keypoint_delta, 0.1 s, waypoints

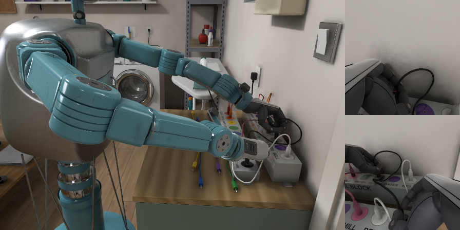R 217 380 634, 13 70 70, 99 -2 -16, 1, tips 22 34 108, 19 55 105, 7 44 63. L 332 348 713, 31 70 -65, -91 2 -41, 0, tips 19 -41 105, 20 -50 107, 6 -45 63. Base. Camera 436, 0 37 93, 100 0 0

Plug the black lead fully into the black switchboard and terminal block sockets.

R500513500491504497500505495t499526481i505479486m500500500 L501515502496502498504502502t503477483i505520484m500501501
